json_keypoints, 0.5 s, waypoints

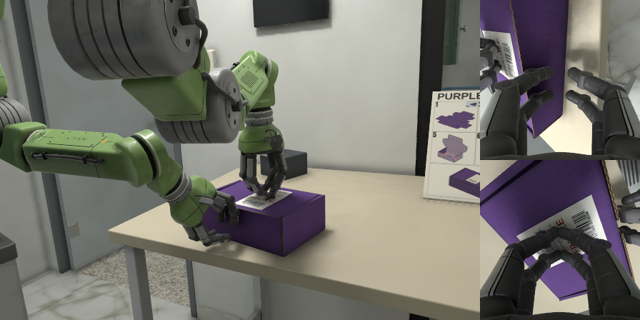R 459 -22 94, 4 0 -100, -90 44 -4, 0, tips 19 -7 147, 18 4 146, -18 6 146, -18 -5 147. L 347 1 44, 69 2 -72, -72 -1 -69, 18, tips 18 17 146, 18 -17 146, -18 -16 146, -18 17 146. Base. Camera -168 -534 352, 72 66 -22, 67 -74 -6
{"right": {"points": [453.7, -22.3, 214.0, 467.9, -26.9, 94.5, 449.9, -18.1, 93.7], "thumb": [18.8, -7.0, 146.7], "index": [18.4, 3.7, 146.3], "middle": [-18.4, 6.1, 146.5], "ring": [-18.4, -4.9, 146.6]}, "left": {"points": [263.3, -1.6, 130.9, 332.8, 0.3, 31.2, 360.2, 0.8, 57.7], "thumb": [18.3, 17.4, 146.0], "index": [18.4, -16.7, 145.9], "middle": [-18.4, -16.1, 146.0], "ring": [-18.4, 16.9, 146.0]}, "base": [0.0, 0.0, 0.000]}

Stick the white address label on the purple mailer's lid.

{"right": {"points": [412.5, -25.0, 209.7, 425.6, -28.6, 90.1, 407.8, -19.7, 89.5], "thumb": [18.8, 2.9, 142.4], "index": [18.4, -8.8, 139.7], "middle": [-18.4, -8.0, 140.1], "ring": [-18.4, 8.9, 140.3]}, "left": {"points": [264.1, -0.9, 131.5, 332.9, 0.6, 31.2, 361.7, 1.2, 58.9], "thumb": [18.3, 17.8, 146.4], "index": [18.4, -18.3, 146.3], "middle": [-18.4, -17.6, 146.4], "ring": [-18.4, 18.5, 146.4]}, "base": [0.1, 0.0, 0.000]}
